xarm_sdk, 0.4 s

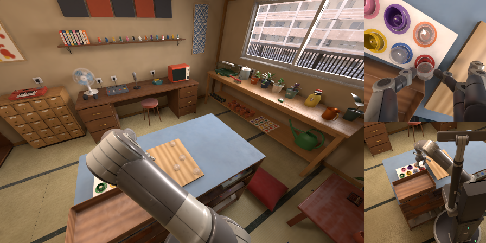R 581 293 87, 1 -2 -100, 57 -82 2, 39, tips 0 -32 176, 30 112 167, 0 30 178, -30 108 169. Base. Camera 24 136 854, 77 -20 -61, -25 -97 0
arm.set_servo_cartesian([581.3, 293.5, 86.6, 178.9, 0.1, 34.9])
arm.set_gripper_position(219)
arm.move_thumb(0.0, -32.2, 175.9)
arm.move_index(30.3, 111.9, 167.5)
arm.move_middle(0.0, 30.3, 177.8)
arm.move_ring(-30.3, 108.2, 168.6)
base.move(0.0, 0.0, 0.0)

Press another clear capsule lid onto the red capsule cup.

arm.set_servo_cartesian([582.1, 293.7, 81.5, 179.0, -0.1, 35.0])
arm.set_gripper_position(136)
arm.move_thumb(0.0, -27.4, 174.9)
arm.move_index(30.3, 115.7, 164.4)
arm.move_middle(0.0, 23.6, 176.1)
arm.move_ring(-30.3, 108.3, 168.5)
